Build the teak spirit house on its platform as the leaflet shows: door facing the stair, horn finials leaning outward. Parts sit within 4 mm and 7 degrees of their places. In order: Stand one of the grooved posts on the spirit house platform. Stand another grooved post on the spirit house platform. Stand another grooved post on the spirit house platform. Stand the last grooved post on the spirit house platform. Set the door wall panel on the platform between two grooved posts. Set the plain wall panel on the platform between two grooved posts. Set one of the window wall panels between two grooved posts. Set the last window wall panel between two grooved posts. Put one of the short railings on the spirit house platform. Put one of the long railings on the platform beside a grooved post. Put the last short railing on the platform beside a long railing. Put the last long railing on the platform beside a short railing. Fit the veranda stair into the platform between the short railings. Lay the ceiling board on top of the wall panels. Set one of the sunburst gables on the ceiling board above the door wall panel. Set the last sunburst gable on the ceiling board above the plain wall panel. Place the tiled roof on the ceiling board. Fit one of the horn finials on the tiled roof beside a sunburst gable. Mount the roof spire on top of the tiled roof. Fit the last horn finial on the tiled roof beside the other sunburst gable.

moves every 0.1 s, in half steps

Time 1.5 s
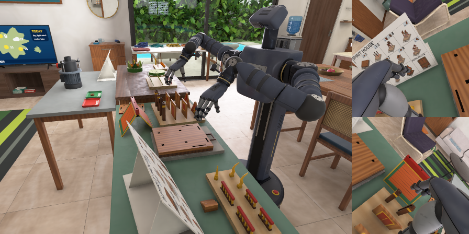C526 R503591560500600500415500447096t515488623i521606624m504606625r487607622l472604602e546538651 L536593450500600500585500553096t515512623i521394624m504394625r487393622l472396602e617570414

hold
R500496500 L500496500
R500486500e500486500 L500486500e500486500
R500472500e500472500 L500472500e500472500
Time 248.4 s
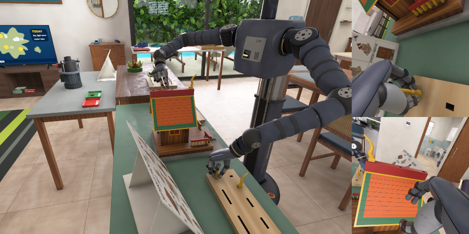C526 R488585520529587459477465409038t515520624i524573626m506573625r490540566l478539560e516537629 L544644414489598482586500450007t516466624i523443625m506445626r490460562l479461556e639561408

L499452498m500508496l501500498
L499436503r500500497l500500498
L495416508t500490497l500500498
L489404517r500499497l500500498
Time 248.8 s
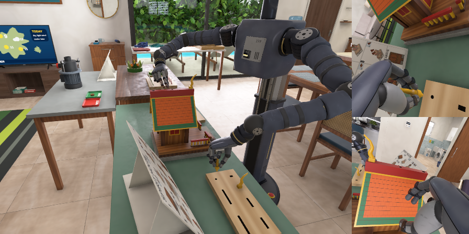C526 R488584520529587459477465409038t515520624i524573626m506573625r490540566l478539560e516537629 L544632415489598482587500450007t516466624i524444625m507445626r490460559l479460554e642555406

L482400526500502500500t500489497l500499498
L476400534m499509496e491468488
L472404540t500488496m499509495r499499499e479468489
L468408546i499504499l500499499
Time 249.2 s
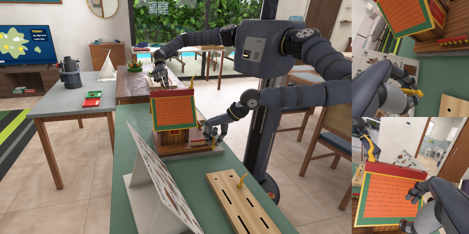C526 R488585520529587459477465409038t515520624i524573626m506573625r490540566l478539560e516537629 L539611422489598481586500449006t516466624i524444625m507445626r490459557l479459552e641548404

L464414554502502499500m498510495r499499499
L462418559t500488496i499505498r500499499l500499499
L457424563t500487496r500498499
L454428566499502498500m500509495
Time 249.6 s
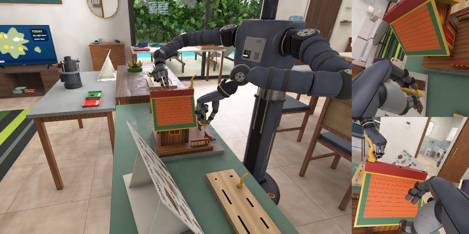C526 R488584520529587459477465409038t515520624i524573626m506573625r490540566l478539560e516537629 L530591436489598482586500448005t516465624i524444625m505447625r490457556l478458551e631545403

L454432571
L451434574500502500500
L449440574
L449444574500502500500e417476522
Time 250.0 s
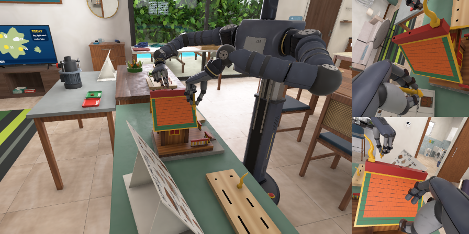C526 R488585520529587459477465409038t515520624i524573626m506573625r490540566l478539560e516537629 L519578451489598482585500447005t516465624i524444625m506446626r490457556l478458551e615543406

L447448577
L446452580500502500500
L445456582
L445462582501502502500t498488496
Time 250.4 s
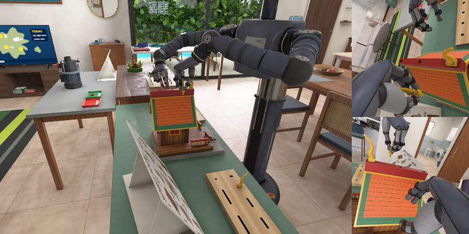C526 R488585520529587459477465409038t515520624i524573626m506573625r490540566l478539560e516537629 L508568468489598482584500446005t516465624i524444625m506446626r490457556l478458551e596538414

L446472580
L451482574
L463496556e454488538
L476510539
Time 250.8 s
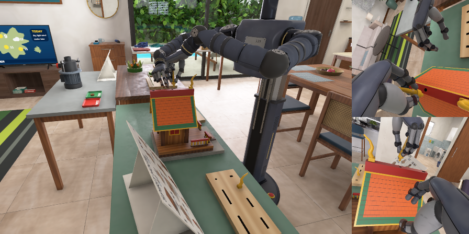C526 R488585520529587459477465409038t515520624i524573626m506573625r490540566l478539560e516537629 L499565482489598482584500446005t516465624i524444625m506446626r490457556l478458551e582535424

L489510517
hold
hold
hold
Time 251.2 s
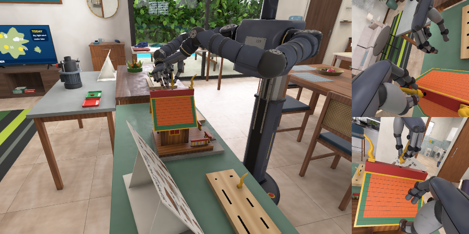C526 R488585520529587459477465409038t515520624i524573626m506573625r490540566l478539560e516537629 L497566484488598482584500446005t516465624i524444625m506446626r490457556l478458551e581535426

L500502500505502502500m500510494
L501502497509504507500
L502504495512504508500
L502506495511502507500
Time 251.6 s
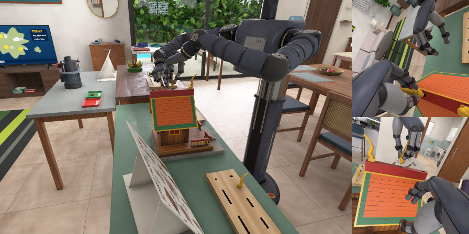C526 R488585520529587459477465409038t515520624i524573626m506573625r490540566l478539560e516537629 L497567483484598489583508444005t516466624i524444625m507446626r490457556l478458551e583538424

L501506497506502504500
L500506500
L498504501
L500506500
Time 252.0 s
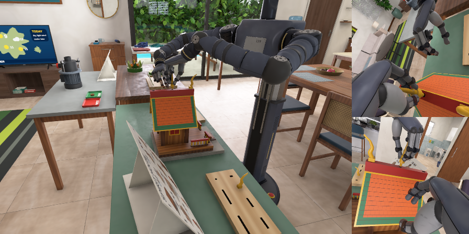C526 R488585520529587459477465409038t515520624i524573626m506573625r490540566l478539560e516537629 L497568483482598491582509444005t516466624i524444625m507446626r490457556l478458551e584540423

L502510499
L502512499
L500508500
hold
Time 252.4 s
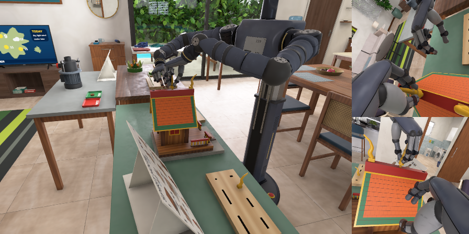C526 R488585520529587459477465409038t515520624i524573626m506573625r490540566l478539560e516537629 L497570483482598491582510444006t516466624i524444625m507446626r490457556l478458551e585541423

hold
hold
L502500499
hold
L502502499
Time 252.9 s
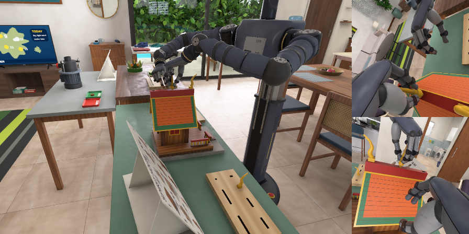C526 R488585520529587459477465409038t515520624i524573626m506573625r490540566l478539560e516537629 L497570483482598491582509444006t516466624i524444625m507446626r490457556l478458551e585541423

hold
Lt499488496i499504499
L503500501
hold
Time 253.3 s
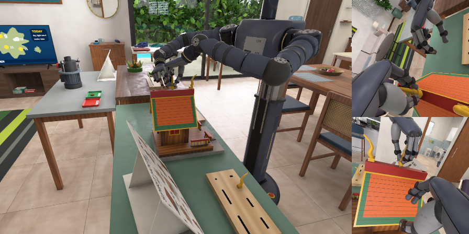C526 R488585520529587459477465409038t515520624i524573626m506573625r490540566l478539560e516537629 L497570483482598491582510444006t516466624i524444625m507446626r490457556l478458551e585541423

hold
hold
L502506499
L502512499
L502514499
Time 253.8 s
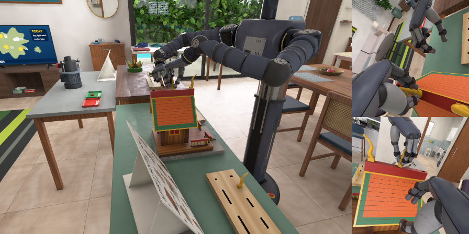C526 R488585520529587459477465409038t515520624i524573626m506573625r490540566l478539560e516537629 L498572483482598491582509444006t516466624i524444625m507446626r490457556l478458551e585542423

L500508500t500491497i499503499m498508495
Lt500497500i500501500m499503499
Lt500501500i500499500m500499500
Lt500502500i500498500m501497500
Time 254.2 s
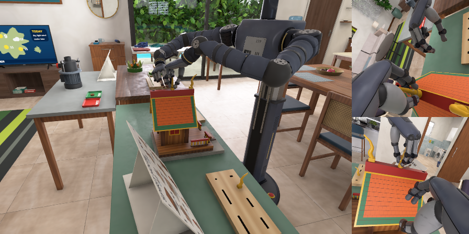C526 R488584520529587459477465409038t515520624i524573626m506573625r490540566l478539560e516537629 L498572483482598491582510444007t515467624i524443625m507445626r490457556l478458551e585542423

Lt500504500i500496500m501496500
Lt501505500i500495500m501496500
Lt500512500i501487500m500485499r500502504l500502504
Lt500509500i499488500m499487499r500501503l500501503
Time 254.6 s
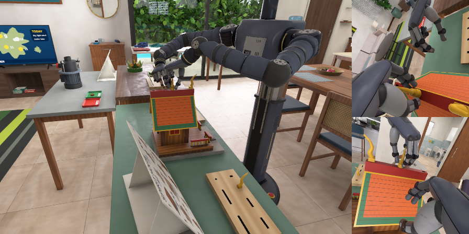C526 R488585520529587459477465409038t515520624i524573626m506573625r490540566l478539560e516537629 L498573483483598491582509444019t516472624i525437625m508439626r490457556l478459552e585542423

Lt500504500i499493500m499491500r500502507l501502506
Lr500501504l501500503
L500496500r500500504l500500503
L500480500t500499500r500500502l500500502
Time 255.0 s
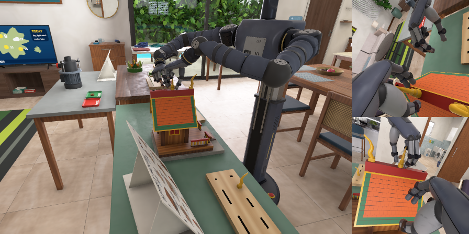C526 R488585520529587459477465409038t515520624i524573626m506573625r490540566l478539560e516537629 L498572483483598491582509444032t515476624i524430625m507429626r490459563l478460557e585542423

L500460500r500500502
L502434499r500500502
L505420496500498500500r500500502l501500501
L521424475500490500500r500501501
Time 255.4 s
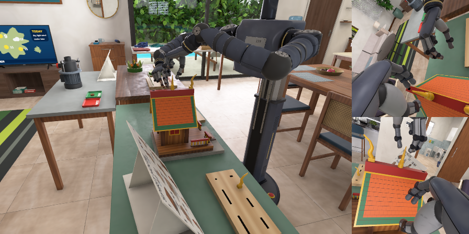C526 R488585520529587459477465409038t515520624i524573626m506573625r490540566l478539560e516537629 L498558482482598490583510445031t515476624i524430625m507429626r490459565l479460559e584536423

L540444453501482497500t500498500i500502500m499503499r500501501l500501501
L548470444501472497500t500496499i500501500r500501500e542474463
L546490447499464498500t500499500i500502500m500502500
L542504452499462496500t500497500m500502500
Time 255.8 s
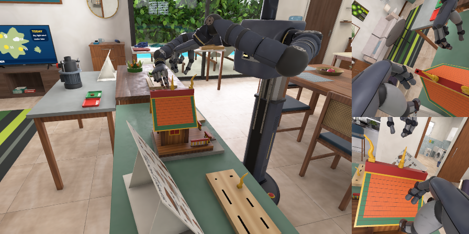C526 R488584520529587459477465409038t515520624i524573626m506573625r490540566l478539560e516538629 L508553471486598487593509464027t515474624i524432625m506432625r490460566l478461559e592531416

L539508456500462496500t500501500m500500501
L537512456499462496500t500496500i500502500m500502500
L538514454499462496500t499501500i500500501m500499500
L540516453499462498500
